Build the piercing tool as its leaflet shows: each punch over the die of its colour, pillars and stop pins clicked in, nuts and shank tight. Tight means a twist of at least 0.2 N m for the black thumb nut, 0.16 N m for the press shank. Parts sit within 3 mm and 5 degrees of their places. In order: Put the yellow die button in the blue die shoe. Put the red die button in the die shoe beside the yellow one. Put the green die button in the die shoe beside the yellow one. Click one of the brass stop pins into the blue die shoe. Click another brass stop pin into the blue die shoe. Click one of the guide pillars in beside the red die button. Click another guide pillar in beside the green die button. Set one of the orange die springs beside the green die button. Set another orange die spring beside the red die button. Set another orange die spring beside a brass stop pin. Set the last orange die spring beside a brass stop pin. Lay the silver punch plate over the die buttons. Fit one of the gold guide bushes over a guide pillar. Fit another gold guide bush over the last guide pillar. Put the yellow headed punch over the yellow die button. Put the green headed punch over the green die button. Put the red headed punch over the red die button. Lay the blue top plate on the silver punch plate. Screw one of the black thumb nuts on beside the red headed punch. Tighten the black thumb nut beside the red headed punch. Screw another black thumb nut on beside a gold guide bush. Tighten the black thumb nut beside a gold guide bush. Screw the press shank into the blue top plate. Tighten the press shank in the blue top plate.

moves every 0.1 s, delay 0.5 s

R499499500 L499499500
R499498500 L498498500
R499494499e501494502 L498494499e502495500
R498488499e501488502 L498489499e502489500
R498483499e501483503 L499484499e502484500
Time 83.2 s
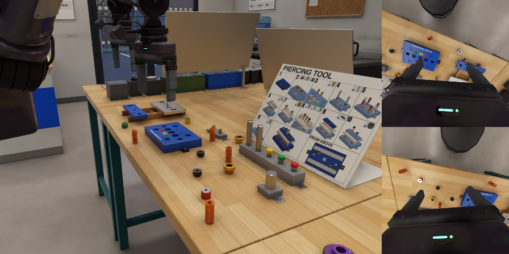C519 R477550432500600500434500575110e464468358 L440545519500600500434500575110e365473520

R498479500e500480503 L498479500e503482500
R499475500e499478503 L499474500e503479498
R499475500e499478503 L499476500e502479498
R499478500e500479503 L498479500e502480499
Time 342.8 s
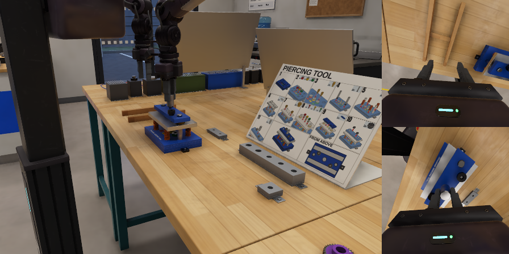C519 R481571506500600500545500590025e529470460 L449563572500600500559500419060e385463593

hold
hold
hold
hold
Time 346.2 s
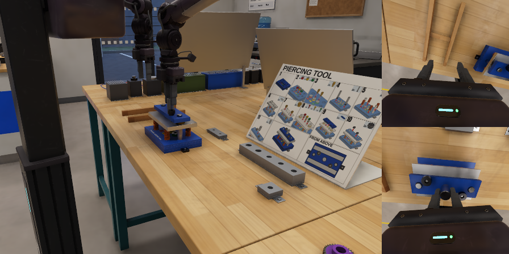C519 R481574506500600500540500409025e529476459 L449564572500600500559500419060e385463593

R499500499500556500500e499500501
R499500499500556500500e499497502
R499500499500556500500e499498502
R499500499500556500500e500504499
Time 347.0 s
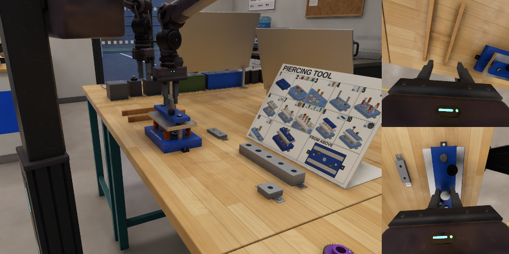C519 R481574506500600500404500472025e529476459 L449564572500600500559500419060e385463593

R499500499500518500500
hold
R500499498500501500500
hold
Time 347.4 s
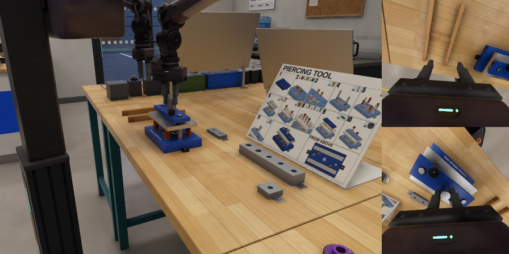C519 R481574506500600500416500554025e529478458 L449564572500600500559500419060e385463593

hold
hold
hold
R500500499500476500500
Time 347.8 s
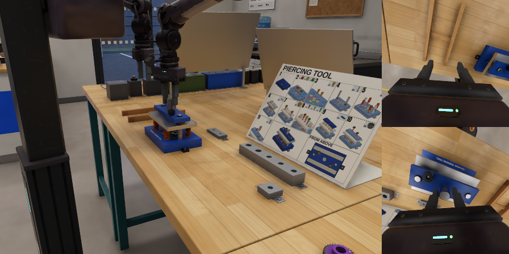C519 R481574506500600500422500562034e529479458 L449564572500600500559500419060e385463593

R500500499500453500500e498489506
R500499499500445500500
R500499499500444500500e497485507
R499500499500444500500
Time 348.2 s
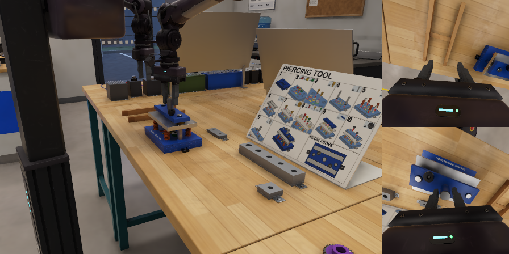C519 R481574506500600500422500562034e529479458 L449563572500600500559500419060e385463593

R500500499500445500500
R500499498500445500500e497484506
R499499498500444500500
R500499499500445500500e496483506
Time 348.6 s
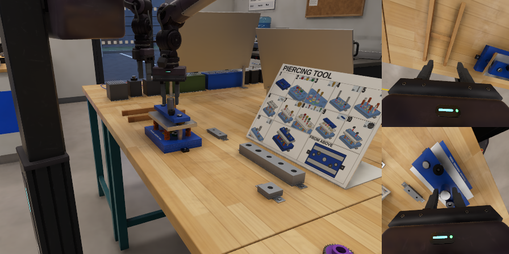C519 R481574506500600499401500489034e529473460 L449563572500600500559500419060e385463593

R500499499500445501500
R499499498500445500500e494484507
R499500498500444500500
R500500499500444500500e492483509
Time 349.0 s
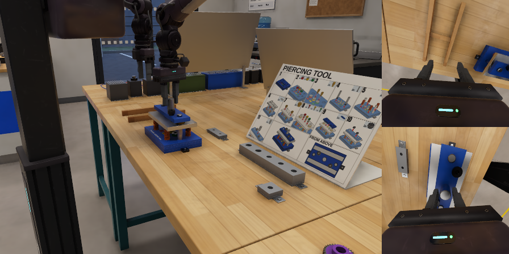C519 R481574506501600499442500418034e527467464 L449564572500600500559500419060e385463593

R500499499500444500500
R500499498500445500500
R500500498500445501500e489483508
R500499499500444501500
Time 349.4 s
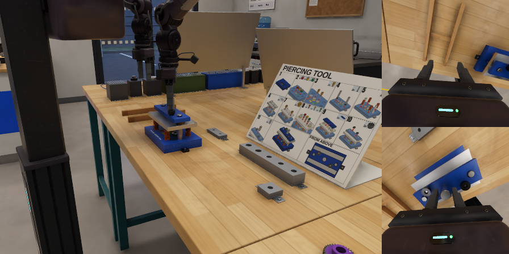C519 R481574506501600499533499406034e524460467 L449563572500600500559500419060e385463593

R499499499500444500500
R499499498500445500500
R500499498500445501500
R500500498500444501500e494494504
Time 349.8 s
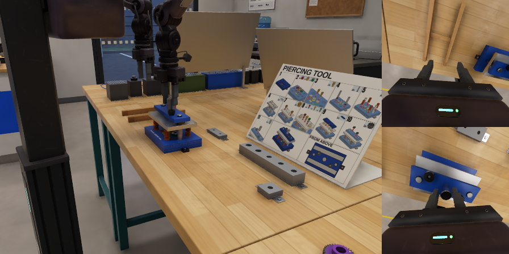C519 R481574506500600499588499452034e520452471 L449564572500600500559500419060e385463593

R500500499500444500500e497498503
R500500499500445500500e498499502
R500499499500445500500e500500500
R500499498500445501500e499498500
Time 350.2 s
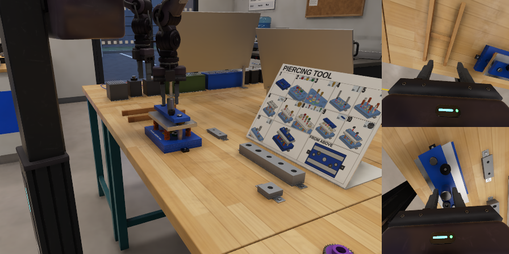C519 R481574506500600499590500544034e515446474 L449563572500600500559500419060e385463593

R499499498500448501484e502502499
R499499498500467500500
R500500499
hold
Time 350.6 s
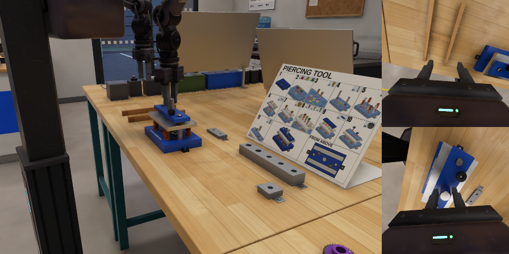C519 R481574506501600499536500593034e514445475 L449564572500600500559500419060e386463593

hold
hold
R499499499500504500500
R499499499501524500500
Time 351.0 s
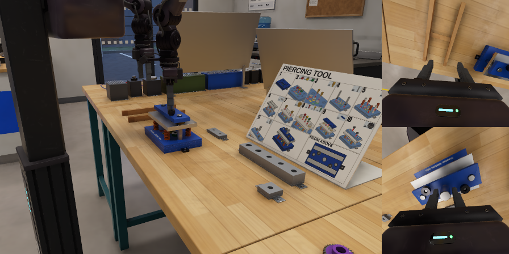C519 R481574506500600499487501599026e514445475 L449563572500600500559500419060e386463593

R499500499501546500500
R500500499500556500500
R500500499501558500500
R499500499501558499500
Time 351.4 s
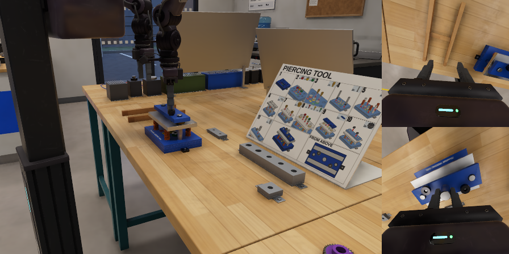C519 R481574506500600499489501599025e514445475 L449564572500600500559500419060e386463593

R499499499500557499500
R499499499500558500500
R499499499500558500500e508516492
R499499499500557499500
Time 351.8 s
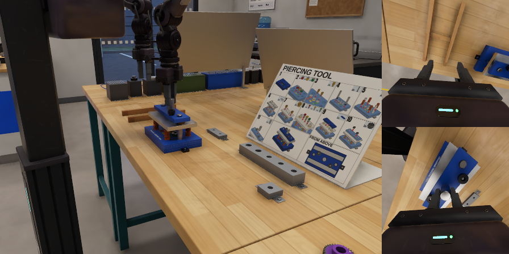C519 R481574506500600499570500571025e520452471 L449563572500600500559500419060e385463593

R499499499500557499500
R499499499500558499500
R499499499500558499500e505516493
R499499499500557499500
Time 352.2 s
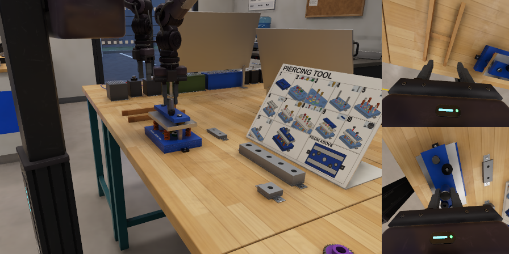C519 R481574506500600499600500491025e525460467 L449564572500600500559500419060e385463593

R499499499500558499500e503515495
R499499499500558499500
R499499499500557499500e502512496
R498499499500557499500
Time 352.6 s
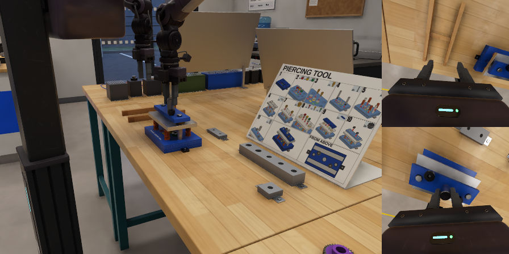C519 R481575506500600499557500418025e527468463 L449564572500600500559500419060e385463593

R498499499500558499500e501511497
R499499499500558500500e500502499
R499499499500557500500e500502499
R499499500500557499500e500497502
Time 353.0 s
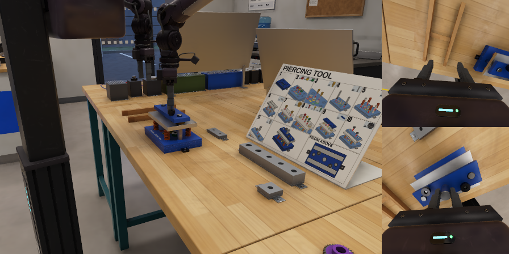C519 R481575506500600500474500404025e529474460 L449564572500600500559500419060e385463593

R499499500500558499500e499499503
R499499500500558499500
R499499500500556499510
R499499500501547500509e500510496
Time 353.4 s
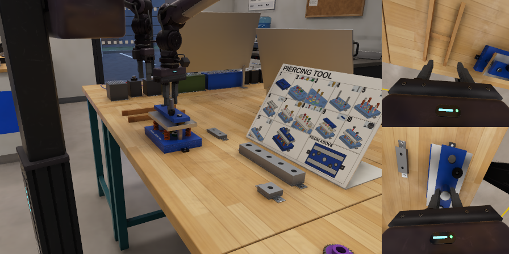C519 R481575506500600499414500449025e529477459 L449563572500600500559500419060e385463593

R499499500501535500500
R499499500500519499500
R500500498
hold
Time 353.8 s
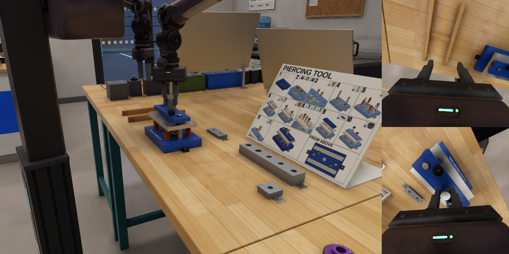C519 R481575506500600499409500541025e529480458 L449563572500600500559500419060e385463593

hold
hold
hold
hold
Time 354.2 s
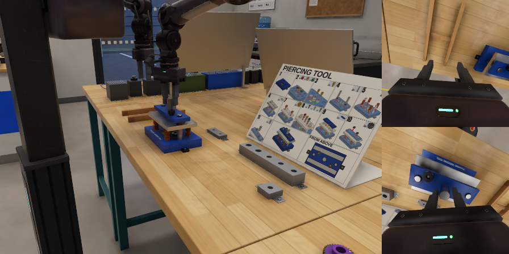C519 R481575506501600499421501562034e529482458 L449564572500600500559500419060e385463593

R499499499500477500500
R499499499500454500500e500489504
R500500498500446501500
R500500498500446501500e499485505
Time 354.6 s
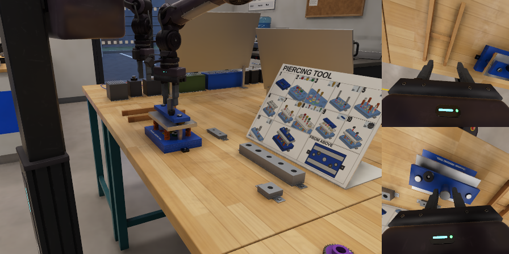C519 R481575506501600499421501562034e529482457 L449563572500600500559500419060e385463593

R500500498500446500500
R500499499500446500500
R499499499500445500500
R500499498500445500500e497485507
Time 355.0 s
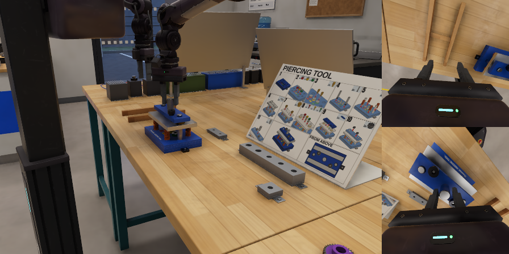C519 R481575506500600499400500502034e529478459 L449564572500600500559500419060e385463593

R500499498500446500500
R500499499500446500500e496483507
R500500499500446500500
R499499499500446501500
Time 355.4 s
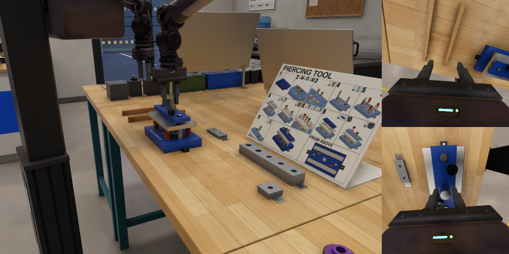C519 R481575506500600499432500427034e528473461 L449563572500600500559500419060e385463593

R499499498500446501500e494484507
R500499498500446500500
R500500498500446500500
R500500498500446500500
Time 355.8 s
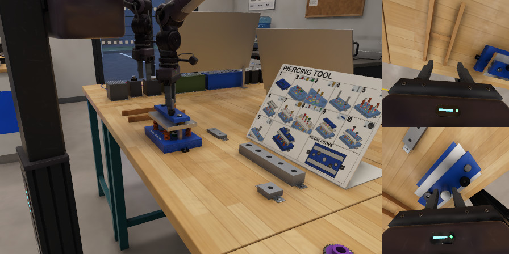C519 R481575506500600499507499400034e526465465 L449564572500600500559500419060e385463593

R499499499500446501500e490482508
R500499499500445501500
R500499498500446500500
R500499499501446500500
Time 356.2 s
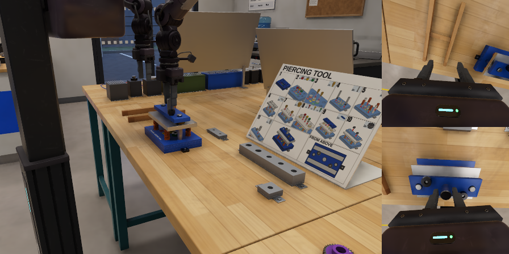C519 R481575506501600499578499438034e524459468 L449564572500600500559500419060e386462593

R500499499500446501500e487484509
R500500498500446500500
R499500498500446500500e493493505
R499499498500446500500e498498501
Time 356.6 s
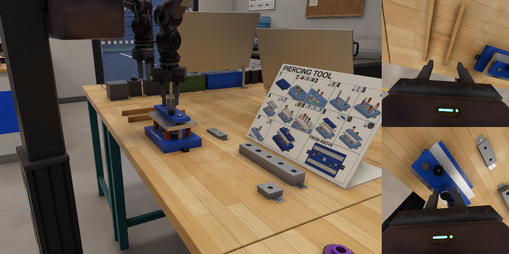C519 R481575506500600499600500505034e519451472 L449563572500600500559500419060e385463593

R500499499500445501500e500500500
R500500499500449501484e500500500
R500500498500469500500
R500499498500489500500
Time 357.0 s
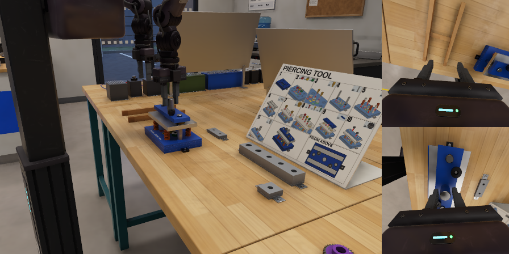C519 R481575506501600499564500577034e514446475 L449564572500600500559500419060e385463593

hold
R499499499500504500500
R499499499500524500500
R499499499500546500492
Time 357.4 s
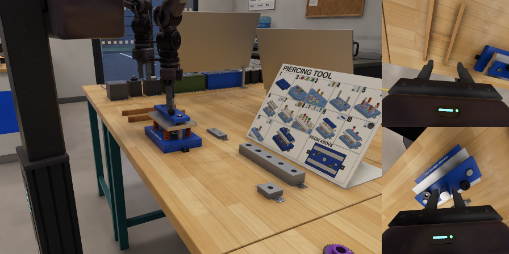C519 R481575506500600499499501600026e514445475 L449564572500600500559500419060e385463593

R499499499500555500500
R499499499500556500500
R499499499500556499500
R499499499500556499500
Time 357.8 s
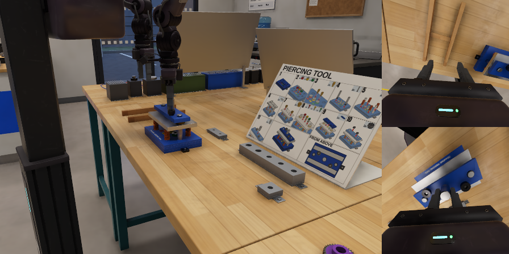C519 R481575506500600499514501599025e515446474 L449563572500600500559500419060e385463593

R499499499500557500500
R499499499500557500500
R499499499500556499500e508515492
R499499499500556499500
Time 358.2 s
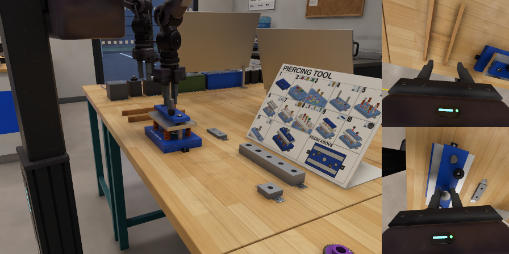C519 R481575506500600499583500555025e521454470 L449563572500600500559500419060e385463593

R499499499500556499500
R499499499500556499500e505513494
R499499499500556499500
R499499499500556499500
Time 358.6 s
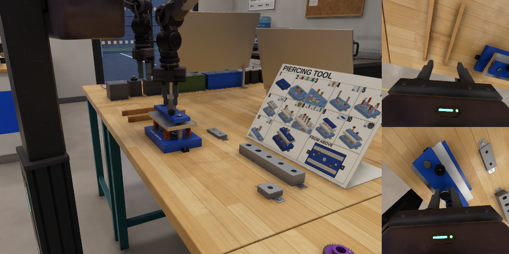C519 R481575506500600499596500472025e525462466 L449564572500600500559500419060e385463593

R499499499500557499500
R499499499500556499500e502512496
R499499499500556499500
R499499499500556499500
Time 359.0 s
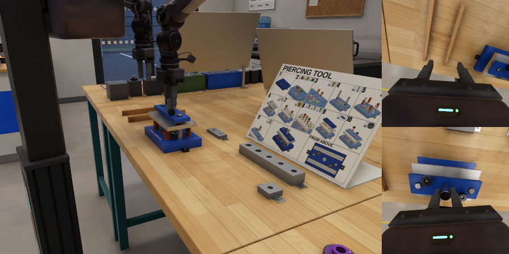C519 R481575506500600499542500409025e528469463 L449563572500600500559500419060e385462593

R499499499500556500500e499504500
R499499499500557500500e499498502
R499499499500556500500e499500501
R499499499500556500500e499500501
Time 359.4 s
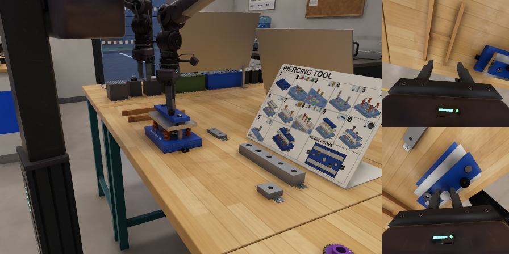C519 R481575506500600500449500414025e529475460 L449564572500600500559500419060e385463593

R499499500500556500500
R499499500500555499510e501510497
R499499499500546499509
R499499499500534500500
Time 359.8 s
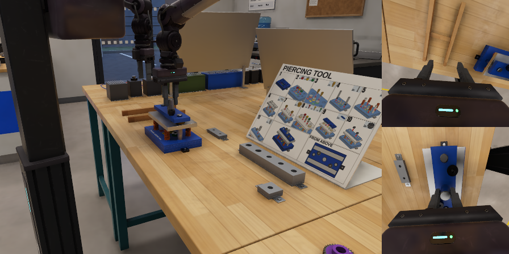C519 R481575506500600500404500471025e529477459 L449563572500600500559500419060e385463593

R499499499500518500500
R499499499500506500500
hold
hold
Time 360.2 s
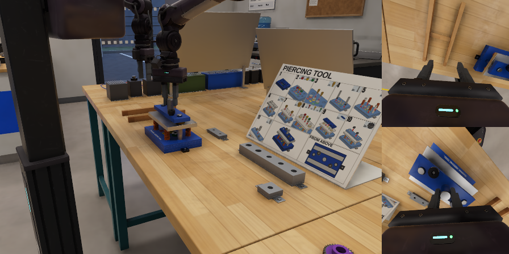C519 R481575506500600500412500548025e529480458 L449563572500600500559500419060e385463593

hold
hold
R500499499
hold
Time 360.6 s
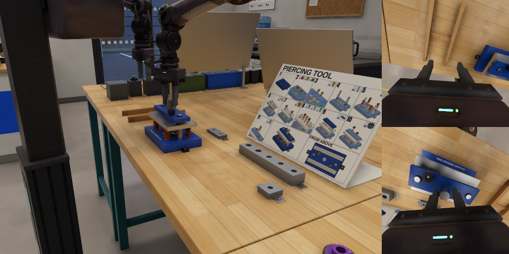C519 R481575506500600500422500562034e529482457 L449564572500600500559500419060e385463593

hold
R500500498500475500500e499492504
R500500498500450500500
R499499499500442500500
R499499499500442500500e498486507
R500499499500442500500
R500500498500442500500e498482507
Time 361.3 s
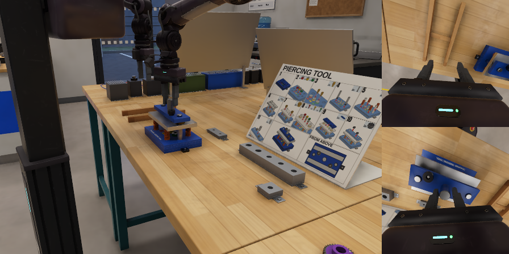C519 R481575506500600499413500549034e529480458 L449563572500600500559500419060e385463593

R500500498500442501500
R500499498500442501500
R499499498500442500500e496484507
R500499499500442500500
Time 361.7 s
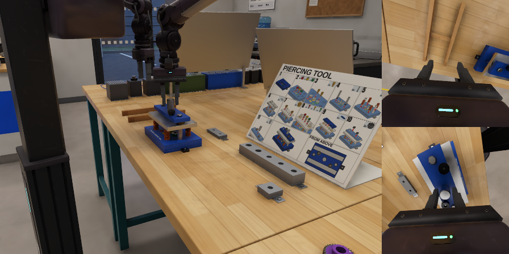C519 R481575506501600499407500464034e529474461 L449564572500600500559500419060e385463593

R500499499500442500500
R500499499501442500500e493482508
R499499499500442501500
R499500498500442500500
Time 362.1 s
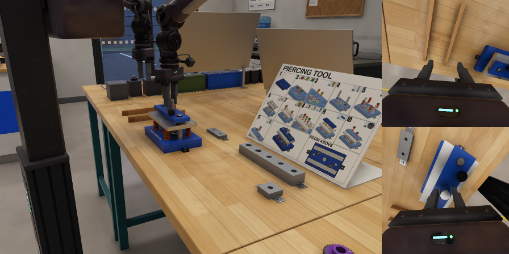C519 R481575506500600499469499405034e527467464 L449563572500600500559500419060e385463593

R500500498500442500500e490483509
R500499498500442500500
R500499499500442501500
R499499499500441501500e496494503
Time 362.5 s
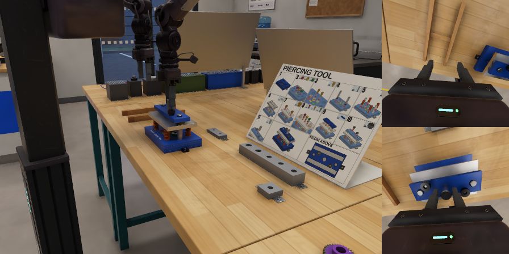C519 R481575506500600499563499422034e524459468 L449564572500600500559500419060e386463593

R500499499500441500500e502502499
R500500498500442500500
R500500498500442500500
R499499499500446501500
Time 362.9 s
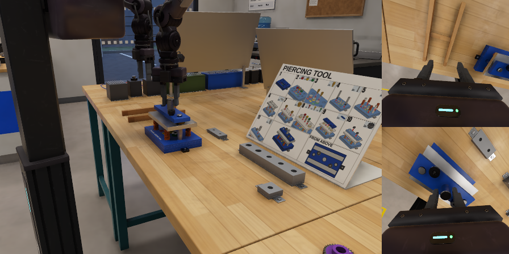C519 R481575506500600499600500500034e519452471 L449563572500600500559500419060e385463593

R499499499500467501500
R500499499500489500500
hold
hold
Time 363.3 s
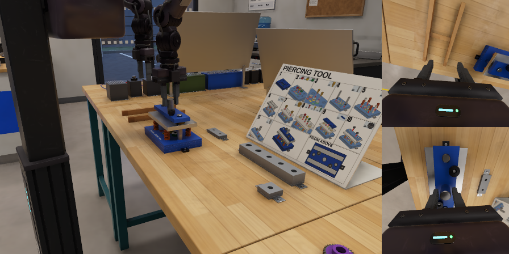C519 R481575506501600499564500577034e517450473 L449564572500600500559500419060e386463593

R500500498501500500484
hold
R499500498500500500500
hold
